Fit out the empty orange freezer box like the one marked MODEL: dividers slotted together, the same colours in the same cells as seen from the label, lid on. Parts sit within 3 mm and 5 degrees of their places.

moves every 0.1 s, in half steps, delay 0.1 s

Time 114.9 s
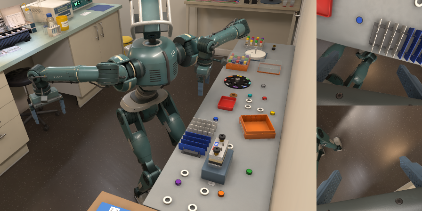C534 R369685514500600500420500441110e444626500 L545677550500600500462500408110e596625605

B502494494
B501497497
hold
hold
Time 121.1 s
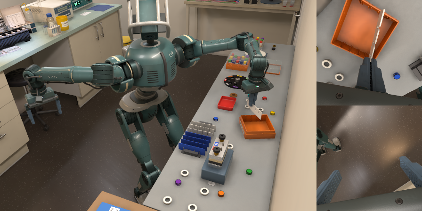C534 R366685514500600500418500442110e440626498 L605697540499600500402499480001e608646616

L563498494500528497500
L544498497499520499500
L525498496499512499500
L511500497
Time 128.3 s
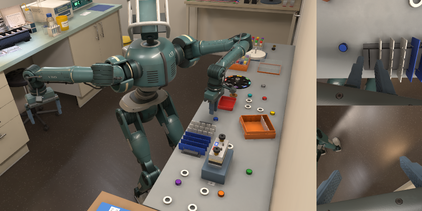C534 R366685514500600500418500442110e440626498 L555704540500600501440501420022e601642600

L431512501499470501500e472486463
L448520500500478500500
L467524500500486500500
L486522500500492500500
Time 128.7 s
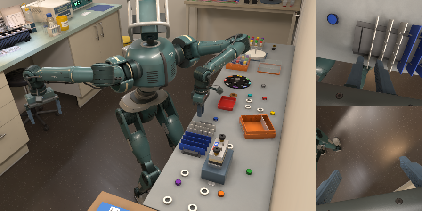C534 R366685514500600500418500442110e440626498 L541708539500600500457500410022e595639591

L494516500
hold
L500502500
hold
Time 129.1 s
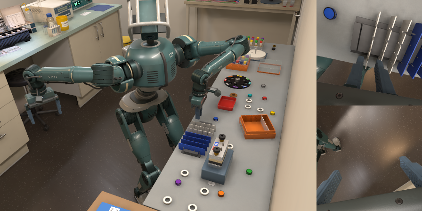C534 R366685514500600500418500442110e440626498 L540710539500600500459500409022e594641589

hold
L500506500
L500516500
L501528501499502501500
L501536501
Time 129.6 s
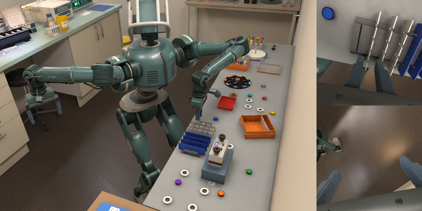C534 R366685514500600500418500442110e440626498 L540713539500600500459500409022e594642589

L503538500
L501536499
L500526500
L500514500
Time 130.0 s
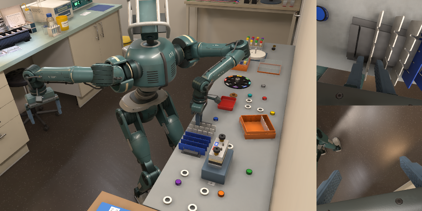C534 R366685514500600500418500442110e440626498 L540721540499600500458500409022e595646588

L499506499
hold
hold
L500500500500500500478
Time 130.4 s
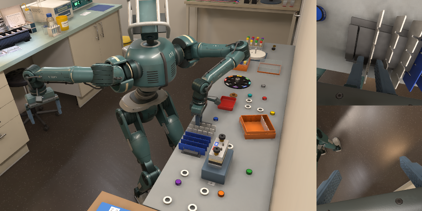C534 R366685514500600500418500442110e440626498 L540722539499600500458499409022e595647587

hold
hold
hold
L500498500
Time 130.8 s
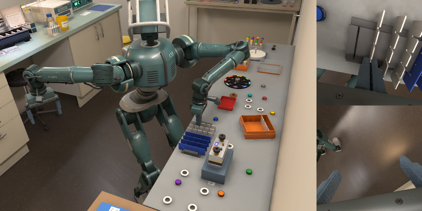C534 R366685514500600500418500442110e440626498 L540722539499600500458499409002e595647587

L500490500
L500480500
L500460500
L501442501e499466513
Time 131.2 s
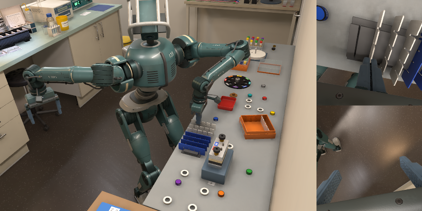C534 R366685514500600500418500442110e440626498 L540719539499600500458499409001e595646588

L503430500e501460517
L508428500500504500500e502466518
L523438499500510500500e508476524
L538456500500516500500
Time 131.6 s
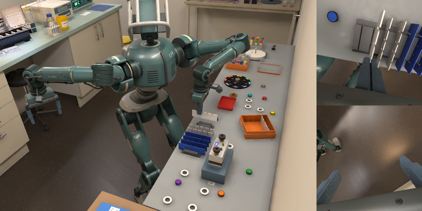C534 R366685514500600500418500442110e440626498 L541704539499600499456499410001e595639591

L555476500500524500500
L569492499500532500500
L576500500500536500500
L578500499500536500500
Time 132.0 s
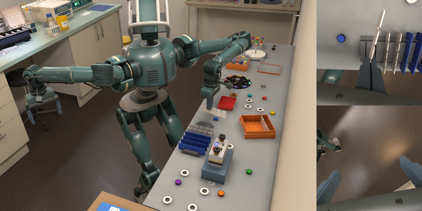C534 R366685514500600500418500442110e440626498 L554699540499600499439499421001e600639599

L578500499500536500500
L578500499500536500500
L579502500500536500500e514508532
L579502500500536500500
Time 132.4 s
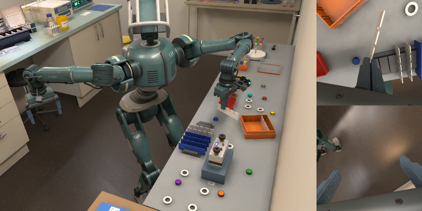C534 R366685514500600500418500442110e440626498 L572699539499600500420499440001e604643607

L578500499499536499500
L578500499500536497500
L579500500501536499500
L578500499500536500500
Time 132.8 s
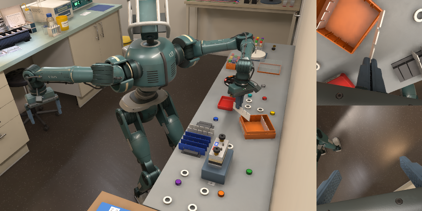C534 R366685514500600500418500442110e440626498 L589699540499600500407500464001e607646612

L578500499499536499500
L578502499499536499500
L569510499500532500500e501506501
L558522500500528500500e501508499
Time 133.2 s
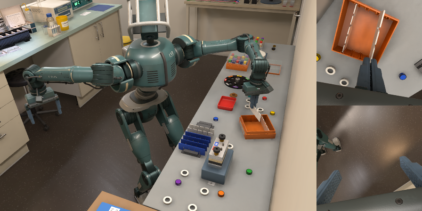C534 R366685514500600500418500442110e440626498 L606700540499600500401499490001e608648615

L540532499499520499500e503514497
L523540499499512499500e503516500
L510534501
L503524500
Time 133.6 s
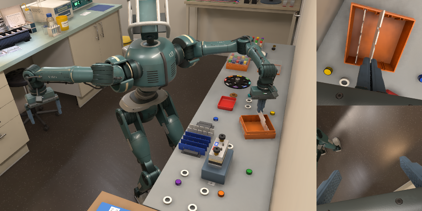C534 R366685514500600500418500442110e440626498 L614707539499600500400499503001e608651615

L500512500
hold
hold
hold
L499502499501500499500
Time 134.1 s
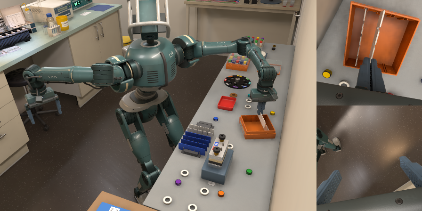C534 R366685514500600500418500442110e440626498 L614709540500600500400500503001e609652615

L498506496503498497500
L498510496
L500510497
L500510500
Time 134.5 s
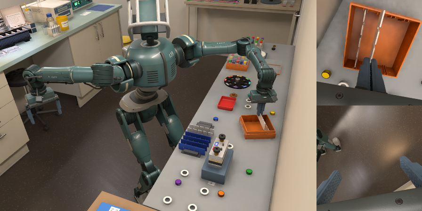C534 R366685514500600500418500442110e440626498 L614711539501600501400501502001e608653614

L500510500
L500510500501500501500
L500512500
L500516500
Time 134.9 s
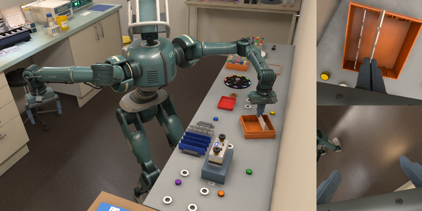C534 R366685514500600500418500442110e440626498 L614712539501600501400501502001e608653613

L500518503
L500512500
L500510500
L500510500
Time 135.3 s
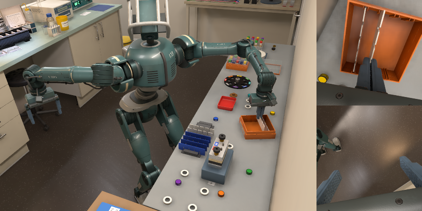C534 R366685514500600500418500442110e440626498 L614715539500600501400500502001e608655613

L500510500
L500510500
L500512500
L500512500
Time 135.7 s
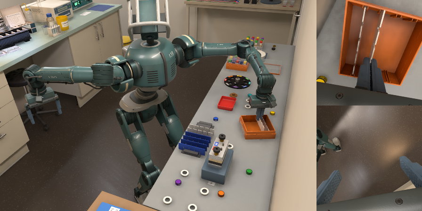C534 R366685514500600500418500442110e440626498 L614718539500600501400500502001e609656613

L500510500
L500510500
L500510500
L500510500
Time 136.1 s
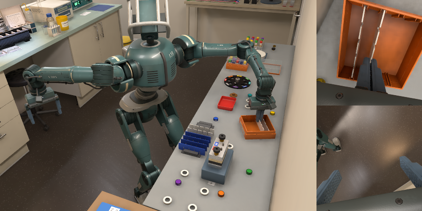C534 R366685514500600500418500442110e440626498 L614720539500600501400500502001e609657613

L499510501
L499510501
hold
hold
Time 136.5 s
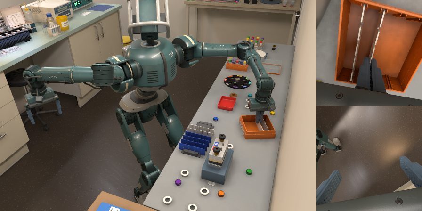C534 R366685514500600500418500442110e440626498 L614722539500600501400500502001e609658613

L500500500500500500513
hold
hold
hold
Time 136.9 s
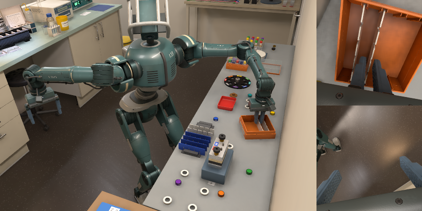C534 R366685514500600500418500442110e440626498 L614722539500600502400500502014e609658613

hold
L500492500
L500482500
L500464500
L500448500e497470503
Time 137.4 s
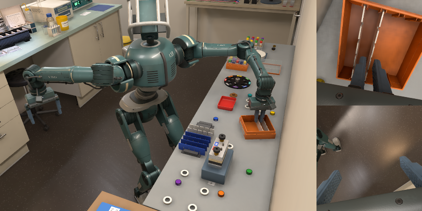C534 R366685514500600500418500442110e440626498 L614719539500600502400500502014e609657613

L493438499500496500500e497470503
L480440498500492500508e497476500
L462456497500484500500e497480500
L443474496500474500500e496480496
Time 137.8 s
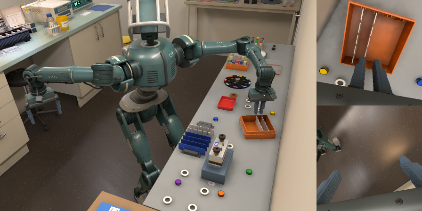C534 R366685514500600500418500442110e440626498 L611707539500600501400500497019e608651613

L429488494500468500500e495488490
L421496494500466500500e495494487
L418500494500464500500e494492483
L416500493500464500500e491490478
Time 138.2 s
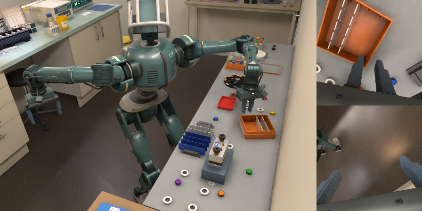C534 R366685514500600500418500442110e440626498 L595704538500600501404501474022e607649612

L416500493500464500500e489490473
L418500494500464500500e488490472
L418500494500464500500e485488467
L418500494500464500500
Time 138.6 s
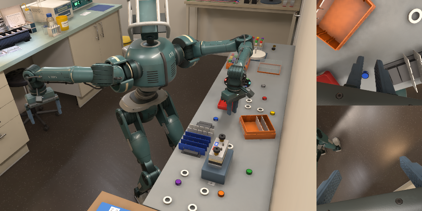C534 R366685514500600500418500442110e440626498 L576704536501600501414501449022e605646606

L416500493499464501500
L416500493499462501500
L419500493500462500500
L419500493500464500500
